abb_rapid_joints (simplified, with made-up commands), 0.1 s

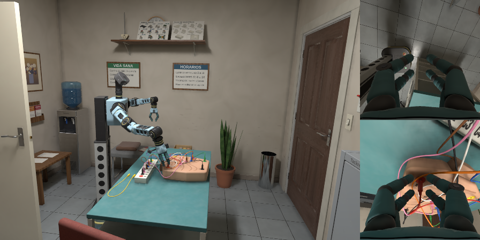R joints 48 62 -7 31 57 -84 -146, 450 -701 113, 30 5 -95, -16 99 0, 23, tips 18 -19 131, 19 20 131, -19 20 131, -19 -20 131. L joints 61 78 -52 128 87 -105 -133, 372 317 207, 0 10 -100, 100 -1 0, 24, tips 19 20 131, 19 -20 131, -19 -20 131, -19 21 132. Torso joints 726. Base. Camera 372 -2173 693, 11 98 -19, 99 -11 2
T_ROB_R: MoveAbsJ [48.0,61.5,-6.5,30.6,56.8,-83.9,-146.2], v10, fine, tool0;
T_ROB_R: g_MoveTo 23.4;
T_ROB_R: Set_thumb [18.2,-19.3,131.2];
T_ROB_R: Set_index [18.6,20.2,131.1];
T_ROB_R: Set_middle [-18.6,19.8,131.1];
T_ROB_R: Set_ring [-18.6,-19.9,131.3];
T_ROB_L: MoveAbsJ [60.5,77.8,-52.2,127.7,86.6,-104.6,-133.4], v10, fine, tool0;
T_ROB_L: g_MoveTo 23.7;
T_ROB_L: Set_thumb [18.6,20.0,131.5];
T_ROB_L: Set_index [18.6,-19.9,131.2];
T_ROB_L: Set_middle [-18.6,-20.3,131.4];
T_ROB_L: Set_ring [-18.6,20.7,131.6];
Set_torso [725.6];
Set_base [0.0,0.0,0.0];

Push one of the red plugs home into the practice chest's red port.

T_ROB_R: MoveAbsJ [51.0,61.1,-8.6,29.0,54.7,-84.7,-146.2], v150, fine, tool0;
T_ROB_R: g_MoveTo 22.6;
T_ROB_R: Set_thumb [18.2,-19.5,131.2];
T_ROB_R: Set_index [18.6,19.1,131.1];
T_ROB_R: Set_middle [-18.6,20.2,131.1];
T_ROB_R: Set_ring [-18.6,-20.3,131.3];
T_ROB_L: MoveAbsJ [60.5,78.0,-52.1,127.9,86.7,-104.6,-133.3], v10, fine, tool0;
T_ROB_L: Set_index [18.6,-20.0,131.2];
T_ROB_L: Set_middle [-18.6,-20.2,131.3];
T_ROB_L: Set_ring [-18.6,20.4,131.5];
Set_base [0.0,-0.2,0.0];
